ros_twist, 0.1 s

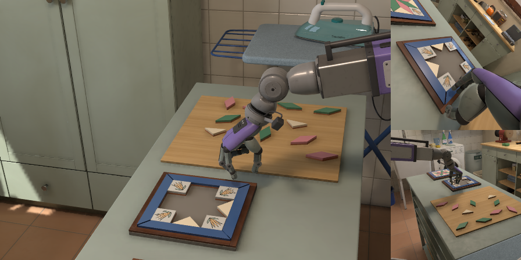R 650 149 62, -17 -9 -98, 90 40 -19, 36, tips 15 22 122, 23 73 123, 6 74 123, -8 32 78, -18 32 70. Base. Camera 286 1260 814, 35 -80 -48, -92 -38 -4

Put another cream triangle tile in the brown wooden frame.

twist: {linear: {x: -0.025, y: -0.227, z: -0.002}, angular: {x: 0.05, y: -0.10, z: 0.66}}
gripper: {position: 0.036}
thumb: {thumb_x: 0.000, thumb_y: 0.000, thumb_z: 0.000}
index: {index_x: 0.000, index_y: 0.000, index_z: 0.000}
middle: {middle_x: 0.000, middle_y: 0.000, middle_z: 0.000}
ring: {ring_x: 0.000, ring_y: 0.000, ring_z: 0.000}
little: {little_x: 0.000, little_y: 0.000, little_z: 0.000}
cmd_vel: {linear: {x: 0.000, y: 0.000}, angular: {z: 0.00}}
